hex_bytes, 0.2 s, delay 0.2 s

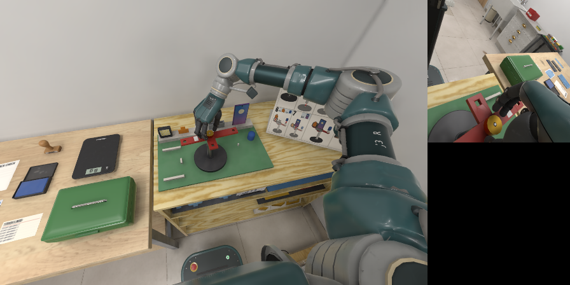R -16 444 379, -3 100 -2, -69 -4 -73, 38, tips 15 20 124, 24 73 125, 6 73 125, -10 40 66, -22 40 59. Base. Head -13 53. Camera 633, 0 80 60, 100 0 0

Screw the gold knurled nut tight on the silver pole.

8048037FD7FD8362BA9B0800800800800800800800800800800800800800800800800800800800800
